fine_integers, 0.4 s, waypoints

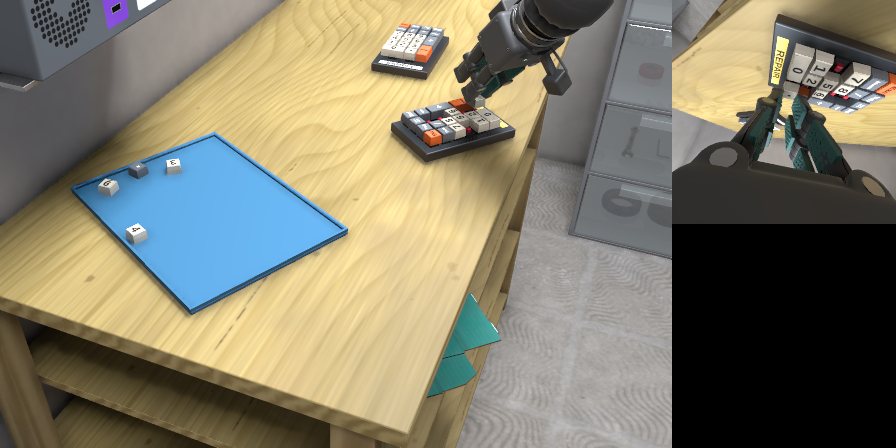R 594 -642 71, 42 -49 -76, 77 64 1, 15. Camera 555 317 539, 19 -77 -61, -97 -25 1
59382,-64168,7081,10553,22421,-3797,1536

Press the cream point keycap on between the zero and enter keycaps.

59512,-64100,6814,10565,22429,-3790,580
